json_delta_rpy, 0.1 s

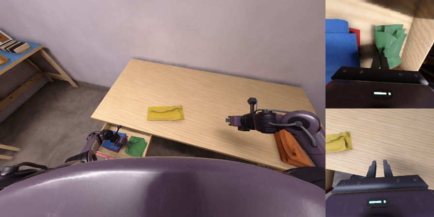R 381 -373 1034, 46 0 -89, 0 -100 0, 20. L 331 267 688, -14 -54 -83, -22 -80 56, 4. Base. Head 0 58. Camera 122 -1 1575, 53 0 -85, 0 -100 0

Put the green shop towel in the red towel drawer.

{"left": {"position": {"x": 0.5, "y": 2.4, "z": -3.1}, "grip": 0.00}}
